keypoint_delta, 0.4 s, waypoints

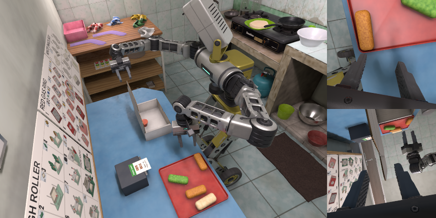R -261 594 902, 34 35 -88, 93 0 36, 43. L 45 729 546, 9 98 -16, -100 9 1, 49. Base. Camera 832, -6 68 73, 100 9 0

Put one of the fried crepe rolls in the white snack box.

R500500500 L528503481521501488516497523
